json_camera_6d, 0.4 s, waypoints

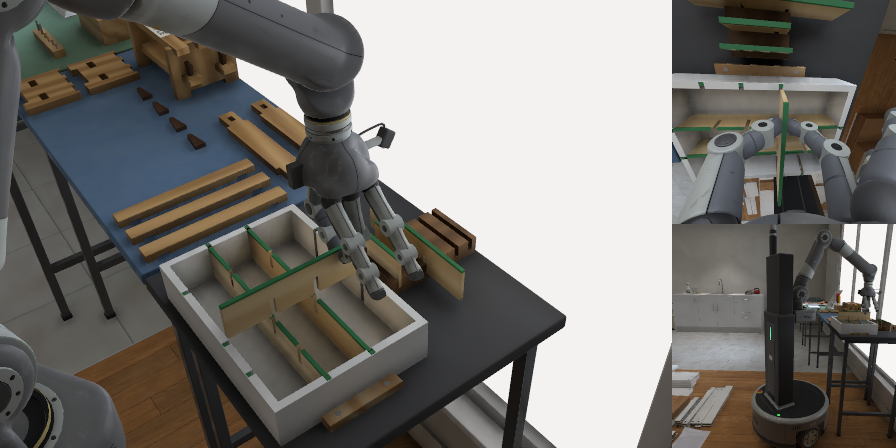R 7 32 1020, 9 84 54, 56 41 -72, 0, tips 0 -12 174, 30 126 156, 0 10 177, -30 126 156. Base. Camera 800, -6 -78 -62
{"arm": {"position": [0.007, 0.032, 1.020], "rotation": [0.824, -0.365, 0.433, 0.559, 0.408, -0.722], "gripper": 0.000, "thumb": [0.000, -0.012, 0.174], "index": [0.030, 0.126, 0.156], "middle": [0.000, 0.010, 0.177], "ring": [-0.030, 0.126, 0.156]}, "base": [0.000, 0.000, 0.000]}

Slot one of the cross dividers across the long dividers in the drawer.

{"arm": {"position": [0.006, 0.035, 1.024], "rotation": [0.820, -0.369, 0.438, 0.565, 0.397, -0.723], "gripper": 0.001, "thumb": [0.000, 0.016, 0.159], "index": [0.030, 0.126, 0.156], "middle": [0.000, -0.032, 0.149], "ring": [-0.030, 0.126, 0.156]}, "base": [0.000, 0.000, 0.000]}
